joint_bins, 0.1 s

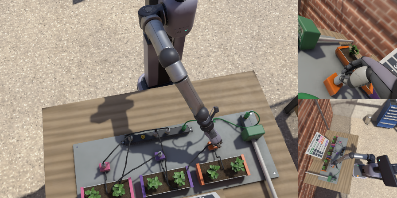R joints 104 2 23 59 -37 -6 22, 673 -8 915, 6 19 -98, 97 20 10, 6, tips 14 31 104, 19 46 104, 6 53 106, -9 34 52. Torso joints 831. Base. Camera 987 -450 2263, -42 13 -90, 30 95 0

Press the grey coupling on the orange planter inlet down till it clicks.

130 128 127 130 128 128 129 61 128 123 128 128 132 128 128 131 128 128 128 128 128 128 128 128
